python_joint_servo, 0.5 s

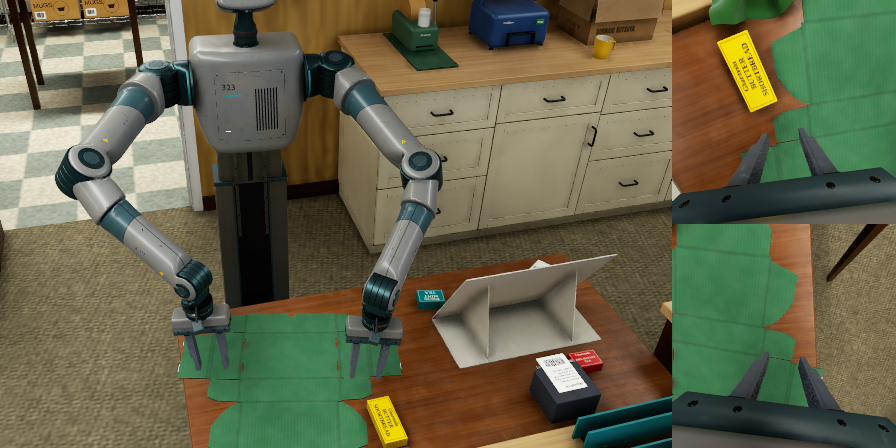R joints 89 26 -123 82 98 -52 62, 667 -165 94, 1 9 -100, -15 -98 -9, 54. L joints 77 24 -106 60 95 -63 27, 725 203 54, -1 -9 -100, -16 -98 9, 54. Torso joints 823. Base. Camera 1879 -125 1339, -80 17 -58, 19 98 2
right.servo_j([1.561, 0.447, -2.152, 1.426, 1.702, -0.910, 1.083])
right.gripper.move(0.054)
left.servo_j([1.339, 0.421, -1.853, 1.047, 1.651, -1.095, 0.464])
left.gripper.move(0.054)
torso.move(0.823)
base.move(0.000, 0.000, 0.000)

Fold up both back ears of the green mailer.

right.servo_j([1.490, 0.430, -2.150, 1.367, 1.666, -0.869, 1.072])
right.gripper.move(0.051)
left.servo_j([1.338, 0.421, -1.853, 1.046, 1.652, -1.096, 0.463])
